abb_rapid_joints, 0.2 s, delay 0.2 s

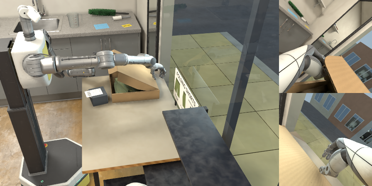R joints 90 20 -112 33 -69 26 -161, 878 -12 105, 14 4 -99, 96 26 14, 32, tips 15 27 134, 25 75 136, 7 75 135, -12 76 131. L joints 9 23 -33 117 -52 -69 155, 621 232 179, 96 -27 -9, -27 -96 0, 0, tips 17 -41 134, 25 -55 136, 6 -57 134, -11 -63 130. Torso joints 755. Base. Camera 351 -1647 1139, 19 80 -57, 97 -23 0
T_ROB_R: MoveAbsJ [90.3,19.9,-112.2,32.9,-68.9,26.4,-161.3], vmax, fine, tool0;
T_ROB_R: g_MoveTo 32.0;
T_ROB_R: Set_thumb [14.6,26.7,134.3];
T_ROB_R: Set_index [25.1,74.9,135.8];
T_ROB_R: Set_middle [6.6,74.9,135.2];
T_ROB_R: Set_ring [-11.6,75.7,131.3];
T_ROB_L: MoveAbsJ [8.6,23.3,-33.4,117.0,-52.3,-68.8,155.2], vmax, fine, tool0;
T_ROB_L: g_MoveTo 0.0;
T_ROB_L: Set_thumb [16.9,-40.8,134.4];
T_ROB_L: Set_index [25.0,-55.3,135.8];
T_ROB_L: Set_middle [6.4,-57.2,133.6];
T_ROB_L: Set_ring [-11.4,-62.9,130.4];
Set_torso [755.3];
Set_base [0.0,0.0,0.0];

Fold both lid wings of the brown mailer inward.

T_ROB_R: MoveAbsJ [88.9,18.9,-112.2,31.7,-69.1,25.7,-161.5], vmax, fine, tool0;
T_ROB_R: g_MoveTo 32.3;
T_ROB_R: Set_thumb [14.7,26.3,134.1];
T_ROB_R: Set_index [25.1,75.4,135.6];
T_ROB_R: Set_middle [6.8,75.7,135.1];
T_ROB_L: MoveAbsJ [8.6,23.3,-33.4,116.9,-52.3,-68.8,155.1], vmax, fine, tool0;
T_ROB_L: Set_thumb [14.9,-52.7,130.3];
T_ROB_L: Set_index [22.6,-44.4,130.9];
T_ROB_L: Set_middle [6.3,-55.8,133.2];
T_ROB_L: Set_ring [-11.4,-62.7,130.3];
Set_base [0.2,-0.2,0.0];
